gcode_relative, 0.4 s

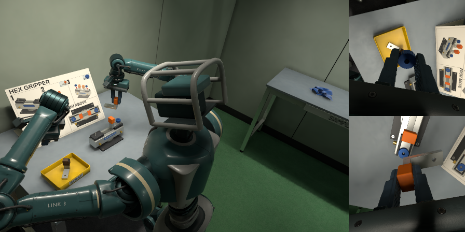R 502 -169 225, 0 -1 -100, 88 47 -1, 19. L 408 254 302, 42 2 -91, 81 -45 37, 25. Base. Camera -244 567 916, 39 -71 -58, -80 -57 16

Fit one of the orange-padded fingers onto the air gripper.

T1 G91 G1 X-1.6 Y65.8 Z-23.1 A0.2 B0.3 C44.3 S10.4
T2 G91 G1 X0.0 Y0.0 Z0.0 A0.0 B0.0 C0.0 S15.7
